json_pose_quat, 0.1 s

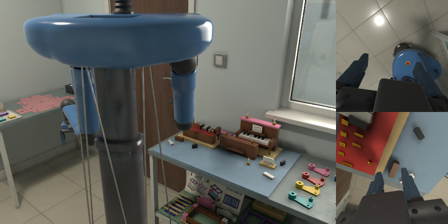R 550 -174 861, 2 0 -100, -100 -8 -2, 38. L 310 440 809, 0 0 -100, 30 -95 0, 94. Base. Camera -1043 -349 1563, 92 16 -37, 17 -99 -1
{"right": {"position": [0.550, -0.174, 0.861], "rotation": [0.005, -0.735, 0.678, -0.006], "gripper": 0.038}, "left": {"position": [0.310, 0.440, 0.809], "rotation": [0.000, 0.989, 0.150, -0.001], "gripper": 0.094}, "base": [0.000, 0.000, 0.000]}

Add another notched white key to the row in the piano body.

{"right": {"position": [0.524, -0.122, 0.849], "rotation": [0.007, -0.832, 0.555, -0.005], "gripper": 0.062}}
